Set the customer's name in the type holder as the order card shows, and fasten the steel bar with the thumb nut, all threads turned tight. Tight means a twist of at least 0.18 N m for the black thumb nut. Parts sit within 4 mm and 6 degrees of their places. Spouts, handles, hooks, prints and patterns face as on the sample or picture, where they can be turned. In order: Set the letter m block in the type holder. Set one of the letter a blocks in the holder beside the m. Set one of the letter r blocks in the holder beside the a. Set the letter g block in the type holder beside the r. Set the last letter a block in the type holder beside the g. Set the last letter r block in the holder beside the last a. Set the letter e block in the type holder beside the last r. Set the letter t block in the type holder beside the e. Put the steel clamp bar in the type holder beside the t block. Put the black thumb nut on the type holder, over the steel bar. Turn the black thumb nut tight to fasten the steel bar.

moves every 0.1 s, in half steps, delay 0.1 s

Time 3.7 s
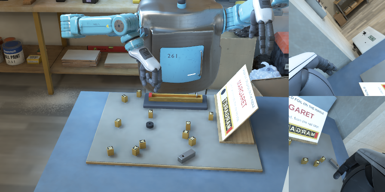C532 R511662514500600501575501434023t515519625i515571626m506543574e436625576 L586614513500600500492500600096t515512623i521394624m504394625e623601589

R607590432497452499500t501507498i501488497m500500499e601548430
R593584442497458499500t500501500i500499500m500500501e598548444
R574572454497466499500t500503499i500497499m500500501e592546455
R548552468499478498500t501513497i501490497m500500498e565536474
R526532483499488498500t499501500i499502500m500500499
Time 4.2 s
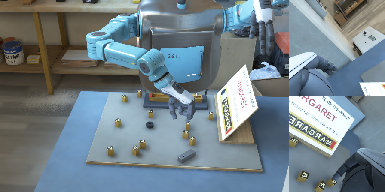C532 R531680502500600501592500460009t516529623i516561623m506543573e460637562 L586614513500600500492500600096t515512623i521394624m504394625e623601589

R509514494t500503500i500499500
R502504499498498501500t499494502i499509502m500500501
Rm500500501 L500500500
hold
R500500500t500499500
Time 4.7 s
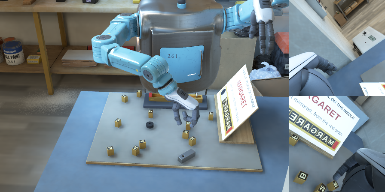C532 R532681502500600500592500462016t515524624i515569625m506543574e461638562 L586614514500600500492500600096t515512623i521394624m504394625e623601589

R500504500500502500500
R500510500
R501522502500502500500
R503530503500504500500
R503534503
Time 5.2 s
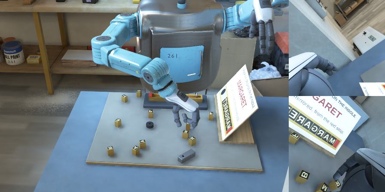C532 R532686502500600500591500459017t515524624i515569625m506543574e461640562 L586614514500600500492500600096t515512623i521394624m504394625e623601589

R501532504t500503500i500498500
R501526502t500505500i500496500
R501516502
R501508502t500504500i500496500
Rt500504500i500496500
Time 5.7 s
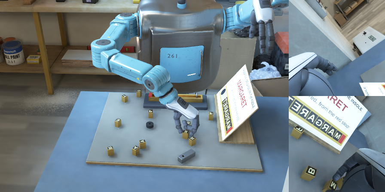C532 R532691503500600500591500459010t515529624i516566625m506543574e460643562 L586614514500600500492500600096t515512623i521394624m504394625e623601589

Ri500496500
Rt500504500i500496500
R500498500t500501499i500498499
R500490500t501506498i501494498m500500498
R499480503500496500500t501511496i502489496m500500497
R493462516500484500500t501513496i501489496
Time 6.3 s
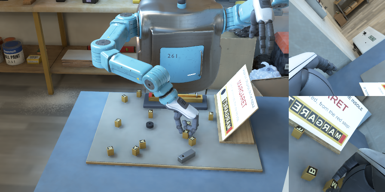C532 R532690503500600500591500460007t515531624i516562625m506544573e460642562 L586614514500600500492500600096t515512623i521394624m504394625e623601589

R485448532500468500500t501512497i501489497m500500497
R475448557500446500500m500500497e475484508
R466458578500426500500m500500497e474492506
R459474591502412499500t501511497m500500497e473502508
R457488599502404499500e481510505
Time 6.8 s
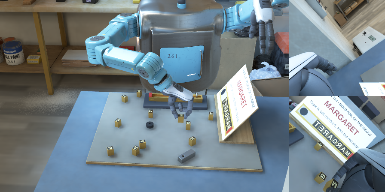C532 R525678519500600499599500513005t515532624i515562625m506544568e453640564 L586614514500600500492500600096t515512623i521394624m504394625e623601589

R457496603502400499500m500500497e486510503
R457498603503400501500e491510504
R457500603501402502500m500500497e493508503
R456500601501402502500e493506503
R459502593503410501500e494506502
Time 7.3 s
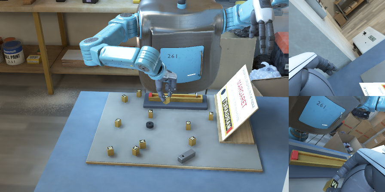C532 R515677543501600499559501581006t515532624i515562625m507544565e449642565 L586614514500600500492500600096t515512623i521394624m504394625e623601589

R465502580503420501500m500501498e496504501
R474500560503442501500e496492501
R482500537503464501500e496482501
R492502518501484502500e500486500
R498502505501494502500e504494499
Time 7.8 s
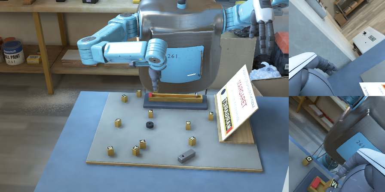C532 R507677560501600500508500600006t515532624i515562625m507545563e448640566 L586614514500600500492500600096t515512623i521394624m504394625e623601589

hold
hold
R500502500502502499500
R500506500502504499500
R497512499499504498500
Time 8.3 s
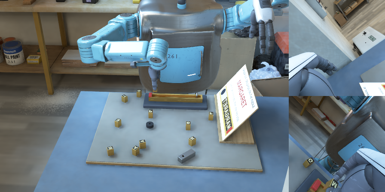C532 R507678560500600501508499600006t515532624i515562625m507545563e448641566 L586614514500600500492500600096t515512623i521394624m504394625e623601589

R497516499499504498500
R498520501
R498524501
R497522499
R496518500t500508498i501491498
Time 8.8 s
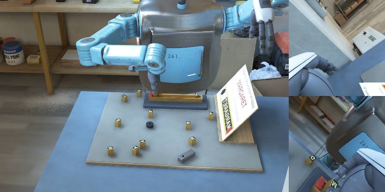C532 R507683560501600501510499599006t515532624i515562625m507545563e446644566 L586614514500600500492500600096t515512623i521394624m504394625e623601589

R496512501t500503499i500497499
R496506501t500499500i500501500
Rt500499500i500501500
Rt500498500i500502500
Rt500498500i500502500
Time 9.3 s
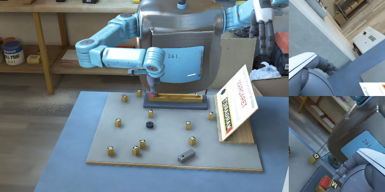C532 R506685560501600500510499599009t515530624i515565625m507545563e446645567 L586614514500600500492500600096t515512623i521394624m504394625e623601589

Rt500495500i500505500m500500502
Rt500495500i500504500
Rm500498507
Rm500498508
R499492498500502500500m500499508
